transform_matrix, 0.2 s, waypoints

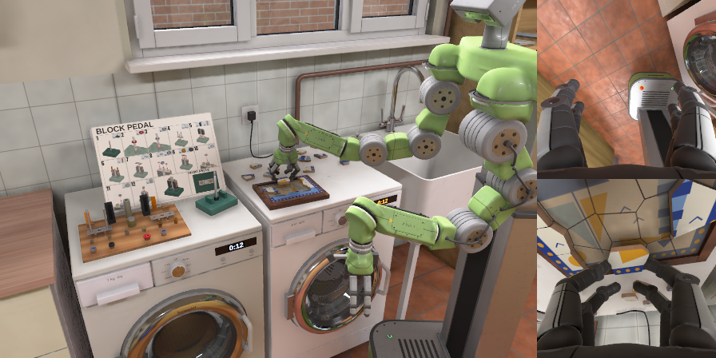R 599 -333 895, 9 -37 -92, 97 25 0, 43, tips 19 -28 147, 18 31 147, -18 18 145, -18 -17 145. L 380 257 811, 0 0 -100, 0 -100 0, 126, tips 18 74 147, 18 -74 147, -18 -74 147, -18 74 147. Base. Camera 567 1179 1603, 5 -90 -43, -100 -5 -1
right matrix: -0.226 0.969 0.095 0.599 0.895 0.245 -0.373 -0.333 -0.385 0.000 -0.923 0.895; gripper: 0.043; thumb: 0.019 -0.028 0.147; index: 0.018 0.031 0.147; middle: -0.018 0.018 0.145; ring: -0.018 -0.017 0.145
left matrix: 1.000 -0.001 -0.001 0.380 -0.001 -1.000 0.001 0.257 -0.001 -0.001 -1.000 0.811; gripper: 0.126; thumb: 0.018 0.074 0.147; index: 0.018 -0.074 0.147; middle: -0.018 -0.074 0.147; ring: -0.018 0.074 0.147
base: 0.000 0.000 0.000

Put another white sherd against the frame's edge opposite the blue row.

right matrix: -0.226 0.969 0.095 0.599 0.895 0.245 -0.373 -0.333 -0.385 0.001 -0.923 0.888; gripper: 0.028; thumb: 0.019 -0.019 0.145; index: 0.018 0.018 0.144
left matrix: 1.000 -0.001 -0.001 0.380 -0.001 -1.000 0.002 0.257 -0.001 -0.002 -1.000 0.811
